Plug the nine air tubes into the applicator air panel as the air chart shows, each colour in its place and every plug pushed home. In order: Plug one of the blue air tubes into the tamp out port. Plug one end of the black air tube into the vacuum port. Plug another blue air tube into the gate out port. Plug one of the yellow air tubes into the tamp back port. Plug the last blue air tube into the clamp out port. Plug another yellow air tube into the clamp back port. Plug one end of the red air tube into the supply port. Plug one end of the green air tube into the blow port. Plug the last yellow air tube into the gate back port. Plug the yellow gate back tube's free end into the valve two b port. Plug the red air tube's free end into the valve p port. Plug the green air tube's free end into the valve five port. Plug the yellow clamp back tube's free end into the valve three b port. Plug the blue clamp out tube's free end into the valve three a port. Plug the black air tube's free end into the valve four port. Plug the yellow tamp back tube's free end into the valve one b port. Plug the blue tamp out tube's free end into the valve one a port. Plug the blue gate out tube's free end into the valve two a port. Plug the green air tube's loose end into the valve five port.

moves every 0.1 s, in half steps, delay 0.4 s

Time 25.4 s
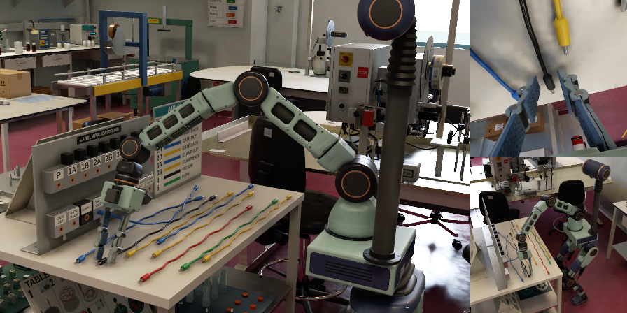C515 R420663611478588459588500452031e512556640

hold
hold
hold
hold
R499484504500508500500
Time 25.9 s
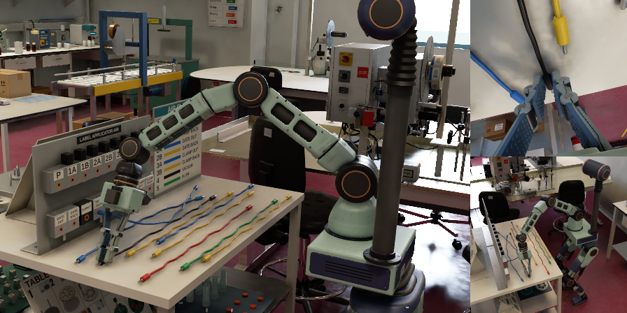C515 R420663610478588459588499452013e512557640

R500458508499520502500
R508434525499536502500
R516430546500548500500
R525450569500552500500
R529474585500552500500
R532484596498554499500
R532484596500554500500
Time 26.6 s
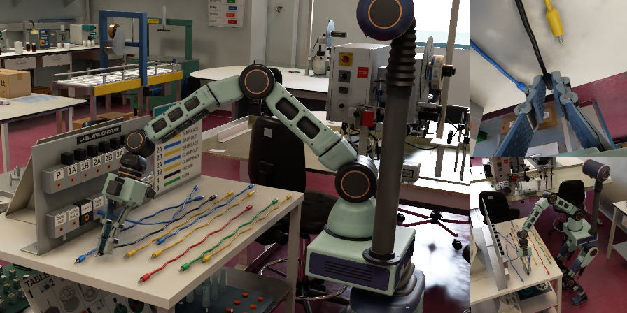C515 R421656613471588462579500439013e517550638

R532486596500552500500
R532486594500554500500
R532486596500554500500
R530486593502554501500
R524490594502554501500
